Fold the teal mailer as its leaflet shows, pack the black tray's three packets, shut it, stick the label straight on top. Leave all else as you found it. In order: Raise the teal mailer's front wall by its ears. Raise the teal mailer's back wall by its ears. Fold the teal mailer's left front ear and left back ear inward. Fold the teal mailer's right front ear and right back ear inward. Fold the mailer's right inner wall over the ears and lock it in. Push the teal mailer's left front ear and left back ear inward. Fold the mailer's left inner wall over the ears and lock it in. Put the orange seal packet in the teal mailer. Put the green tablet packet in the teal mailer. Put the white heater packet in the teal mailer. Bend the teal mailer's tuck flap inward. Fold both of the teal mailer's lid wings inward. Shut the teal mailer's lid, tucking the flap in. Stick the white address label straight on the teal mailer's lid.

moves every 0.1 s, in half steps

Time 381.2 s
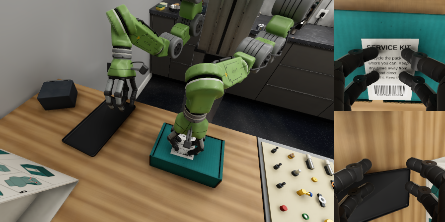C547 R468599345500587450465453419044t518470647i518530647m482530647r482470646e510582429 L523615316500600497404500529028t518522646i518478646m482479646r482522646e576560374

L502506501
L503504499
L501504496
L499504491t500500501r500501501
L498504487
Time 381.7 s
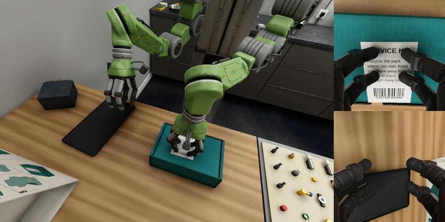C547 R468599345500587450465453419044t518470647i518530647m482530647r482470646e510582429 L522615315499600497404500530028t518522646i518478646m482479646r482521646e575559373

L500504485i500500501
L500504485
L500504492
Lt501501500
Lr500502500
Li500499500
hold
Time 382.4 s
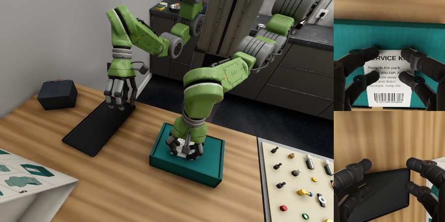C547 R468599345500587450465453419044t518470647i518530647m482530647r482470646e510582429 L521615312499600497404500529027t519522646i518479646m482479646r482522646e574558371

L505506506r500502501
L507510511
L509512519
L512512529
L514512536t499501501i500498501m500499501
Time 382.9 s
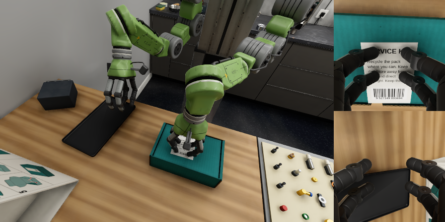C547 R468599345500587450465453419044t518470647i518530647m482530647r482470646e510582429 L522615316499600496404500529027t519522646i518479646m482479646r482522646e576560373

L515512540
L516512543
L517514541
L515514540m500498500r500502501
L515512538t500501500m500498501
